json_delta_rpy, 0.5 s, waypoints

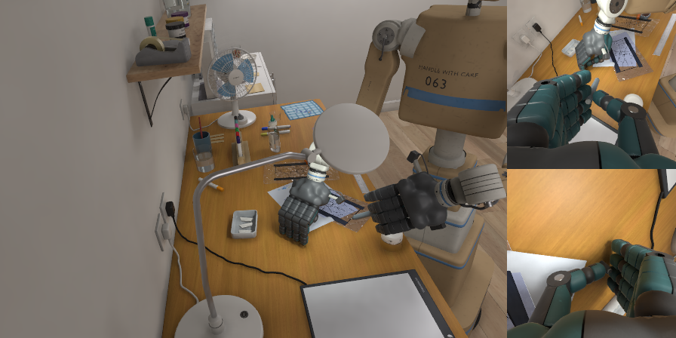R 593 -265 12, 47 -2 -88, 88 -3 47, 9, tips 0 12 165, 43 47 184, 14 47 184, -14 47 184, -43 47 184. L 601 -2 218, -3 -78 -63, -94 23 -24, 1, tips 0 16 179, 43 -11 183, 14 -11 183, -14 -11 183, -43 -11 183. Camera 1360 292 882, -60 -59 -54, -64 76 -11

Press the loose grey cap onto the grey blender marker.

{"right": {"grip": 0.00, "thumb": {"thumb_x": 0.0, "thumb_y": 0.8, "thumb_z": -0.7}, "index": {"index_x": 0.0, "index_y": -15.5, "index_z": 0.8}, "middle": {"middle_x": 0.0, "middle_y": -15.5, "middle_z": 0.8}, "ring": {"ring_x": 0.0, "ring_y": -15.5, "ring_z": 0.8}, "little": {"little_x": 0.0, "little_y": -15.5, "little_z": 0.8}}, "left": {"position": {"x": -0.1, "y": -0.1, "z": 0.1}, "thumb": {"thumb_x": 0.0, "thumb_y": -19.6, "thumb_z": -9.4}, "index": {"index_x": 0.0, "index_y": 8.3, "index_z": -3.4}, "middle": {"middle_x": 0.0, "middle_y": 7.4, "middle_z": -3.4}, "ring": {"ring_x": 0.0, "ring_y": 7.4, "ring_z": -3.4}, "little": {"little_x": 0.0, "little_y": 8.3, "little_z": -3.3}}}
